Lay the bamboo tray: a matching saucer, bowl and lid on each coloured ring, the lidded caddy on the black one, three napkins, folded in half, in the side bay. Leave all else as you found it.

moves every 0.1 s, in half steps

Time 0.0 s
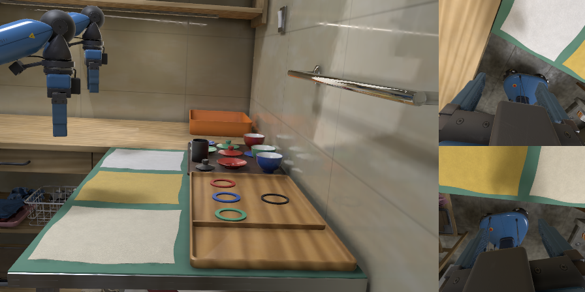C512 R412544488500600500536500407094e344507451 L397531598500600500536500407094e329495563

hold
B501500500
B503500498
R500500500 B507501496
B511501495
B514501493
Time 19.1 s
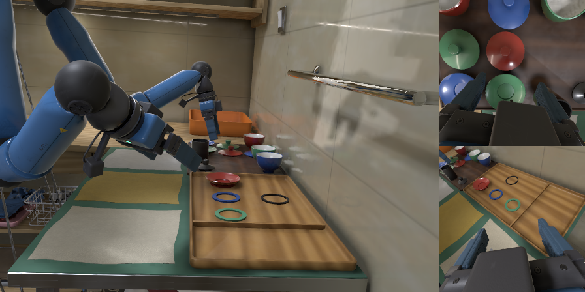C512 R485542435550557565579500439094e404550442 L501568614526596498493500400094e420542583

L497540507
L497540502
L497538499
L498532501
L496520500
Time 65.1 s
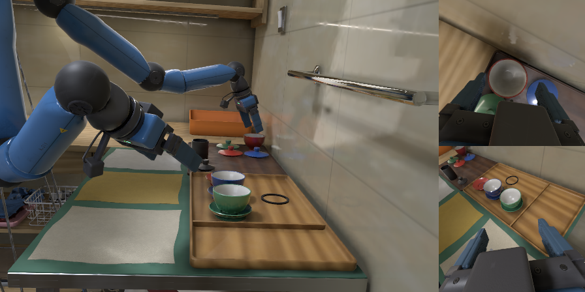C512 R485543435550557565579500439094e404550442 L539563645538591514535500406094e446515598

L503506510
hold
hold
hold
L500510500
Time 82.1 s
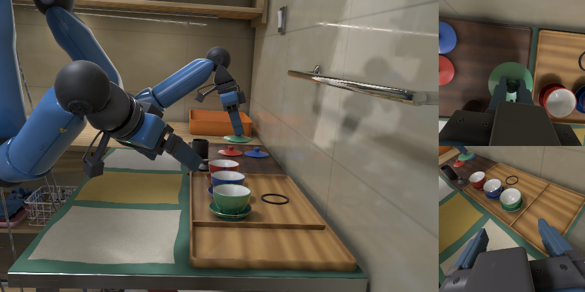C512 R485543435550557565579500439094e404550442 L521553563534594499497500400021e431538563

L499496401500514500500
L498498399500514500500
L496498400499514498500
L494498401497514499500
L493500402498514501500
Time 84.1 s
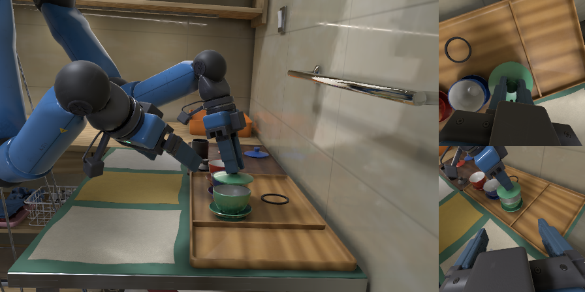C512 R485543435550557565579500439094e404550442 L514558472530594485457500410021e434525525

L496516493
L498508497
hold
hold
hold
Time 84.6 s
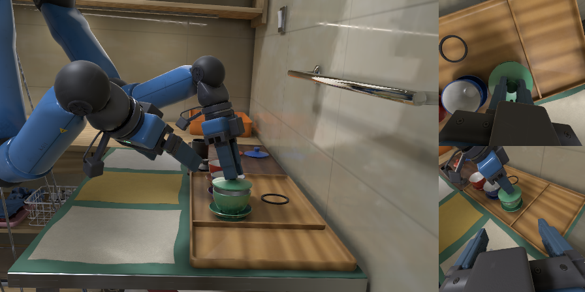C512 R485543435550557565579500439094e404550442 L514560471530594485457500410021e434526525

L500504500
L500508500
L498510501
L498510501
L500510500
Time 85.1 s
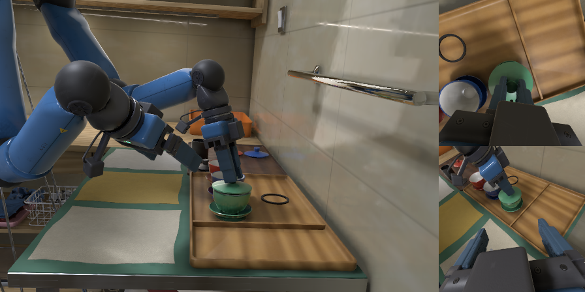C512 R485543435550557565579500439094e404550442 L514563471530594485457500410021e433526526

L500508500
L500504500
hold
hold
L500500500500500500519
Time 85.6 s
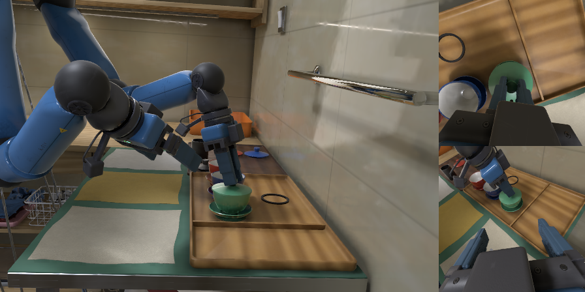C512 R485542435550557565579500439094e404550442 L514564471531594485457500410021e433526526

hold
hold
hold
hold
hold
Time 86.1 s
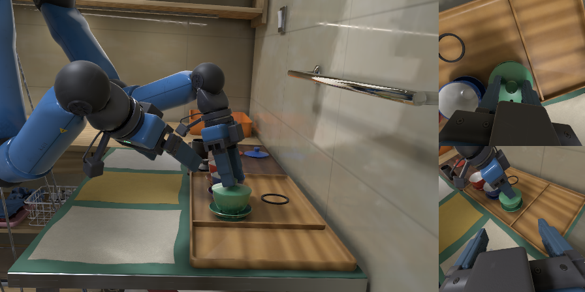C512 R485543435550557565579500439094e404550442 L514564471531594485457500410040e433526526

hold
hold
hold
L501488502
L500474504
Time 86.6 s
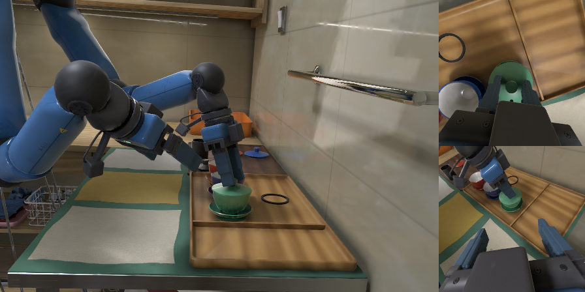C512 R485543435550557565579500439094e404550442 L514563471531594485457500410040e433526526

L502466511
L503468521500498500500
L506476538500494500500
L509486558500492500500
L511494577500490500500
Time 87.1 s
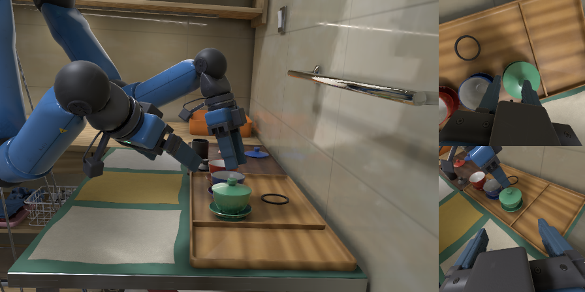C512 R485543435550557565579500439094e404550442 L516556480531594486460500408040e434527529

L513498588500488500500
L514498594500488500500
L513496597502488499500
L514496598502488499500
L513498600501488502500
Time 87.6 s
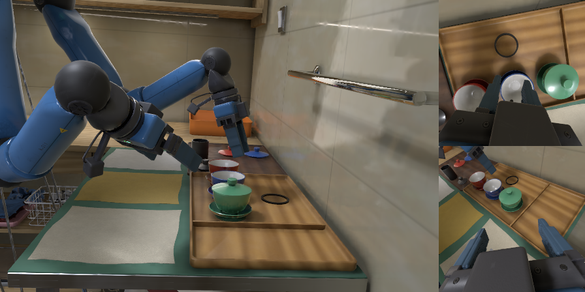C512 R485542435550557565579500439094e404550442 L520555506533594490471500404040e433533541

L514498598501486502500
L514498598500486500500
L514498598500488500500
L514500598500488500500
L514502598502486499500
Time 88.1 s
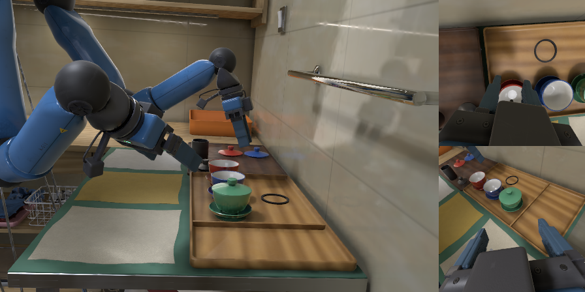C512 R485542435550557565579500439094e404550442 L524555534534594494483499401040e434535552

L517502599502486499500
L516504597500486500500
L516506597500486500500
L518510596500484500500
L519510598500484500500
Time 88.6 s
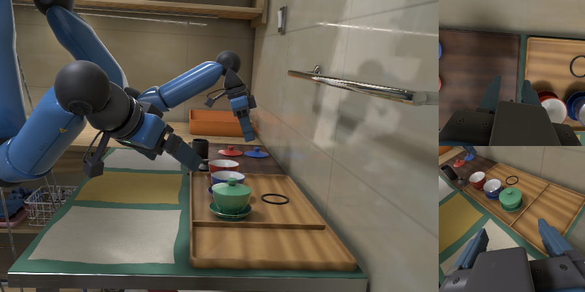C512 R485542435550557565579500439094e404550442 L529556561534594498497499400040e436534563

L517510599502486499500
L517510599502486499500
L518510596501484502500
L518510596500484500500
L519510598502486499500
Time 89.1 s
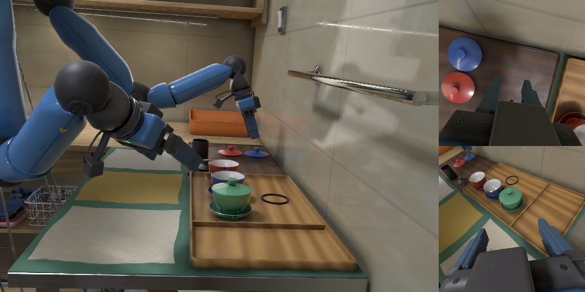C512 R485542435550557565579500439094e404550442 L534560588534594503511499401040e440531574

L516510597502486499500
L515508591500486500500
L514508582500488500500
L512512567502490499500
L509520550502492499500
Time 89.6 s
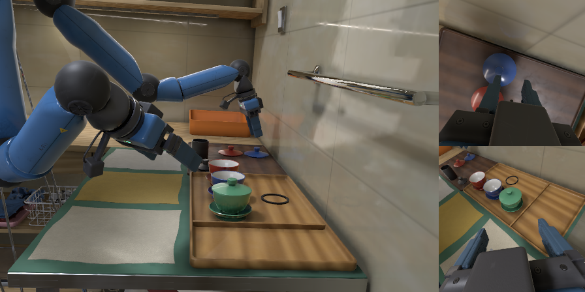C512 R485542435550557565579500439094e404550442 L538563612533594508523500403040e444524584

L509528534
L506534522500498500497
L504536514500498500497
L503536512
L502530508
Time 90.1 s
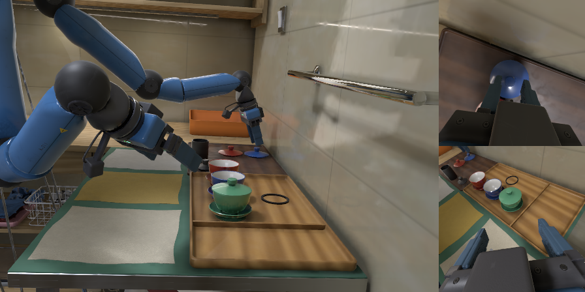C512 R485543435550557565579500439094e404550442 L540572619533594509525500403037e446521587

L502524503
L503520501
L502516499
L502508499
L500502500
